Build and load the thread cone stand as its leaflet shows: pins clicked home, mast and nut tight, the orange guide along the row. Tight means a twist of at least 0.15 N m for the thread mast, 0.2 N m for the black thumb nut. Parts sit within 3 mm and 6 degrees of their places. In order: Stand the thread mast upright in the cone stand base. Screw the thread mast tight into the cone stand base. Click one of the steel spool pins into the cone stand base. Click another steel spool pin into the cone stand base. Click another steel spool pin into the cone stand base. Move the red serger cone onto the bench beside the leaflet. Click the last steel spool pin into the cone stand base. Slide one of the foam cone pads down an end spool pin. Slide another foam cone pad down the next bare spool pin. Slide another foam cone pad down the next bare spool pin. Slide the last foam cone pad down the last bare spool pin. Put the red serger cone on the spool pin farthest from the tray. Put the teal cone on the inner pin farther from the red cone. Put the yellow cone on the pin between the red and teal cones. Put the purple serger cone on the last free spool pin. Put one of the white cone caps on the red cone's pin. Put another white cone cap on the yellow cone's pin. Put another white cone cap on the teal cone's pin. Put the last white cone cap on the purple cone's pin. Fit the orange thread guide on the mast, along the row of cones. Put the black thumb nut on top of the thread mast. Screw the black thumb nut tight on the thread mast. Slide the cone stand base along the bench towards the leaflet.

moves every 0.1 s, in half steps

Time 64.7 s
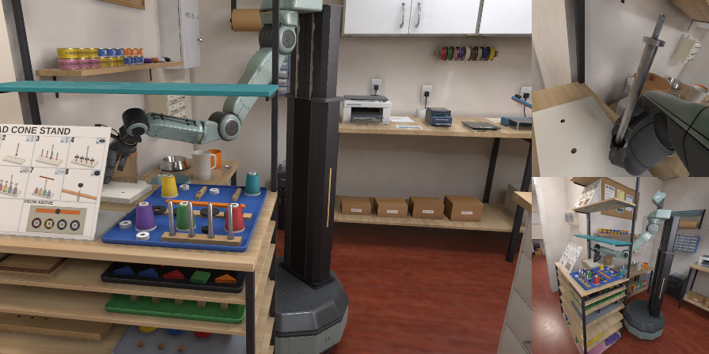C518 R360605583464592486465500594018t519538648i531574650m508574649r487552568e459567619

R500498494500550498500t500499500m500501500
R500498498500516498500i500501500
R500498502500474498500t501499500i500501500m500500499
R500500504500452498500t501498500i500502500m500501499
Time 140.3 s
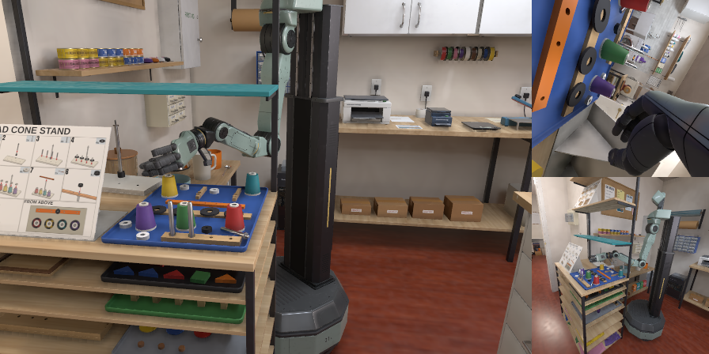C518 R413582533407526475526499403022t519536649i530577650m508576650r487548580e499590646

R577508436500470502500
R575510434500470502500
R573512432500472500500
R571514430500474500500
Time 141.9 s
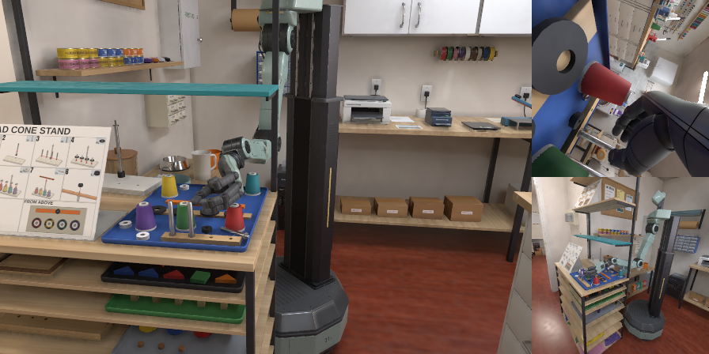C518 R456591488430526433569500428022t519536649i530577650m508576650r487548580e499585628

R487506485
R483506483
R481506484
R483506485
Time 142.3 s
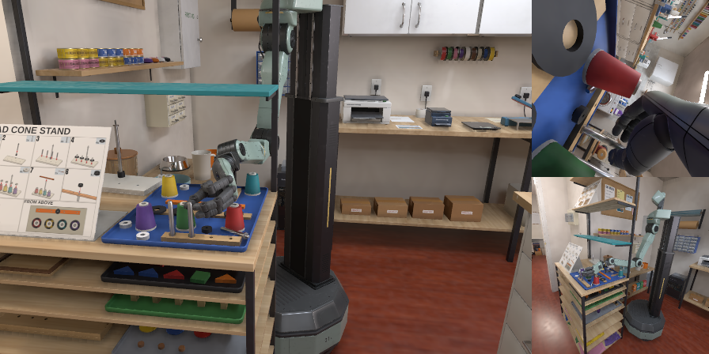C518 R452593484430526433569500428022t519536649i530577650m508576650r487548580e497584625

R487506487
R493502493
hold
hold
Rt500505500i500496500m500497500
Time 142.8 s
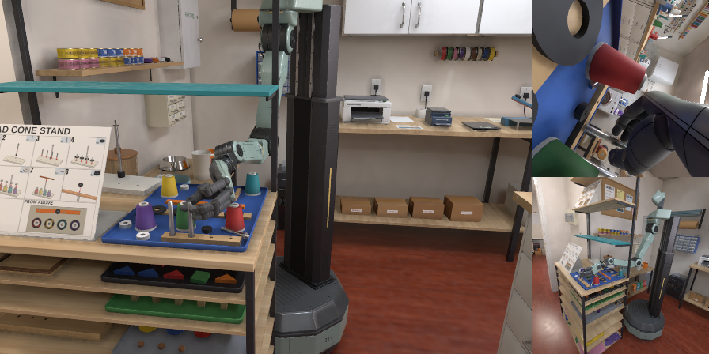C518 R451593482430526433569500428022t519536649i530577650m508576650r487548580e496583623

R500500500t500506500i500494500m500495500
Rt500506500i500494500m500495500
Rt500505500i500494500m500495500
Rt500505500i500494500m500495500
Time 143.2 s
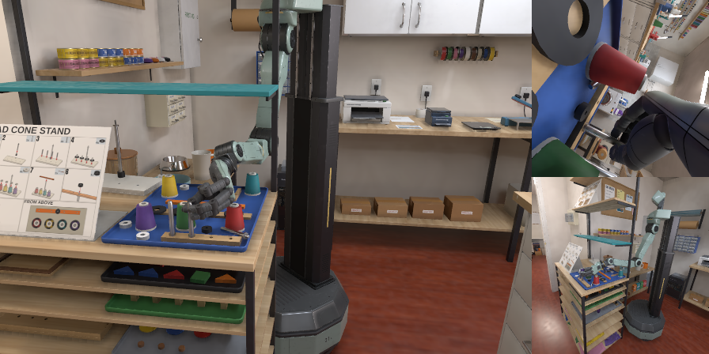C518 R451593482430526433569500428010t519542649i531570651m508570650r487548580e496583623

Rt500500499i500499500m500495500
Rt501505498i500496498m500499499
Rt501512496i499494497m500497497r500500497
Rt502519495i498491497m499495497r500500496
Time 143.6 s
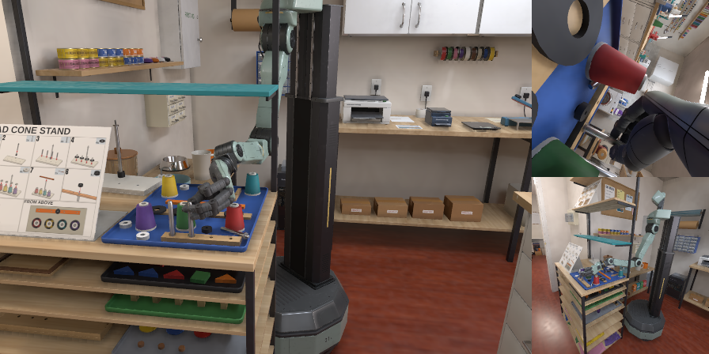C518 R451593482430526433569500428007t519542649i531569650m508569649r487548578e496583623

Rt502519494m499493497
Ri498490497r500500496
Rt502516494
Rr500500497
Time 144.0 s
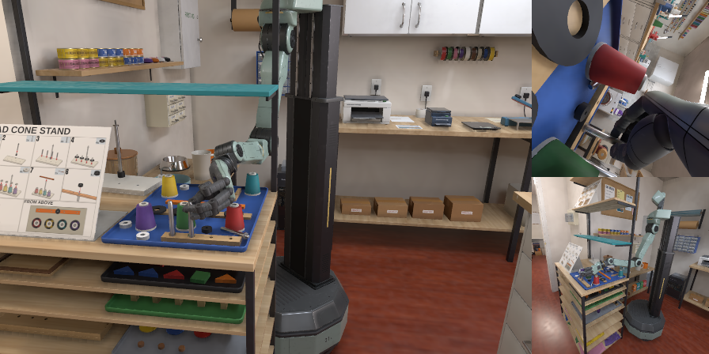C518 R451593482430526433569500428006t519544648i531569651m508569650r487548574e496583623

Rr500501497
hold
R500490500t502516495r500501497
R500472500
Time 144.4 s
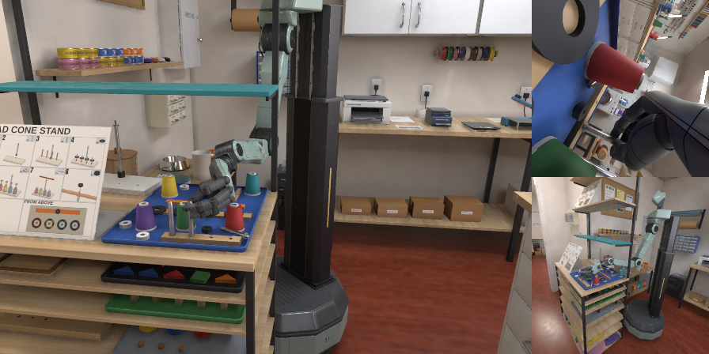C518 R451592482430526433569500428006t519544648i531569651m508569650r487550570e496583623

R491464509500502500500r500501497
R476470526500508500500
R458482546500514500500
R443490561500518500500r500501499
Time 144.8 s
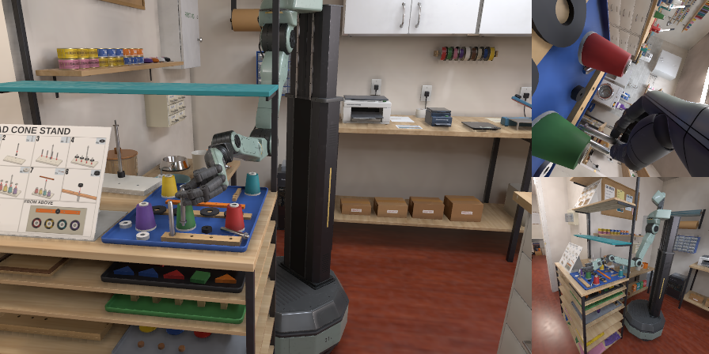C518 R444586490425526439563500423006t519544648i531569651m508569650r487551568e496584625

R434496572500520500500
R432498574500522500500
R434498572500524500500
R432498572500524502500
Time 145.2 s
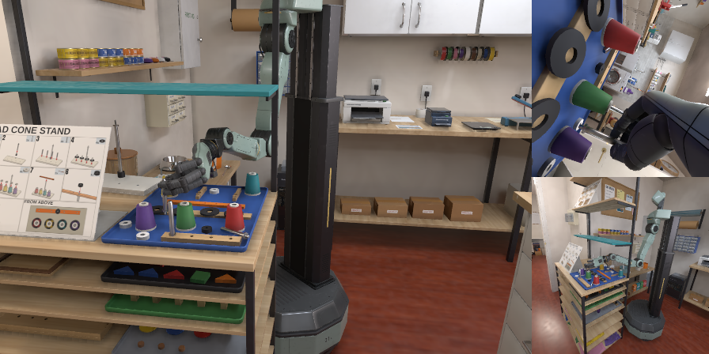C518 R429586507416526452550500413006t519544648i531569651m508569650r487551567e496587634

R432498572500522502500
R432500572500522500500
R432498572500524500500
R432498572500524502500
